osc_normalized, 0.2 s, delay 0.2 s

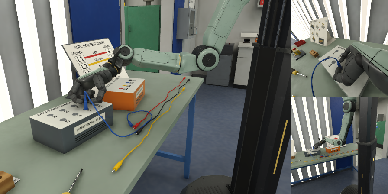R 707 160 107, 9 73 -68, 99 -15 -3, 10, tips 23 35 129, 24 77 130, 8 53 81, -13 49 73. Base. Camera 584 905 400, -11 -93 -34, -99 12 0

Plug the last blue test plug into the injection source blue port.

[-0.012, -0.075, 0.065, 0.000, 0.000, 0.000, 0.82, 0.000, 0.000, 0.000, 0.000, 0.000, 0.000, 0.000, -0.002, 0.007, 0.000, 0.000, 0.000, 0.000, 0.000, 0.000]
